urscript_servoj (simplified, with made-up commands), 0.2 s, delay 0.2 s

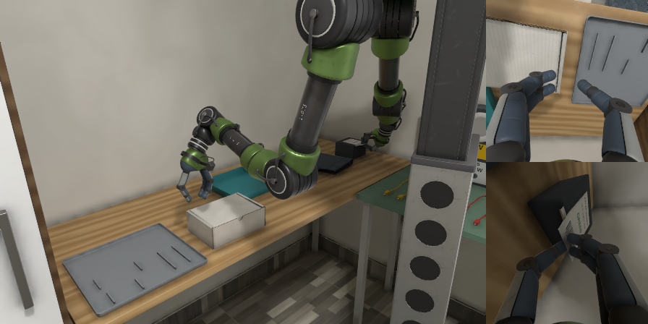R joints 82 34 43 15 -64 -50, 282 -872 82, 68 -51 -52, 41 -32 85, 0, tips 0 -6 145, 12 9 146, -12 9 146. L joints -19 13 96 -45 -106 -100, 533 146 166, 1 5 -100, 27 96 5, 33, tips 0 25 145, 12 -25 146, -12 -25 146. Torso joints 708. Base. Camera -161 926 653, 52 -78 -35, -84 -54 -3
right: servoj([1.4336, 0.5852, 0.7475, 0.2585, -1.1156, -0.8753])
right: rq_move(255)
right: set_thumb([0.000, -0.006, 0.145])
right: set_index([0.012, 0.009, 0.146])
right: set_middle([-0.012, 0.009, 0.146])
left: servoj([-0.3400, 0.2205, 1.6756, -0.7849, -1.8513, -1.7494])
left: rq_move(189)
left: set_thumb([0.000, 0.025, 0.145])
left: set_index([0.012, -0.025, 0.146])
left: set_middle([-0.012, -0.025, 0.146])
set_torso([0.708])
set_base([0.000, 0.000, 0.0000])

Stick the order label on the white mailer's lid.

right: servoj([1.4813, 0.4923, 1.0298, 0.2456, -1.3090, -0.8799])
right: set_thumb([0.000, 0.000, 0.142])
right: set_index([0.012, 0.003, 0.144])
right: set_middle([-0.012, 0.003, 0.144])
left: servoj([-0.3391, 0.2134, 1.6822, -0.7846, -1.8398, -1.7518])
left: rq_move(188)
left: set_index([0.012, -0.024, 0.146])
left: set_middle([-0.012, -0.024, 0.146])
set_base([0.000, 0.000, -0.0008])
